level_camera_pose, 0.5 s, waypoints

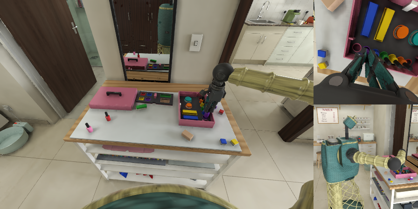R 305 511 518, 0 100 -1, 10 1 100, 9. Base. Head -7 43. Camera 617, 0 68 73, 100 0 0
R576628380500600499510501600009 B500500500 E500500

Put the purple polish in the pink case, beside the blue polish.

R576629380500600499510501600006
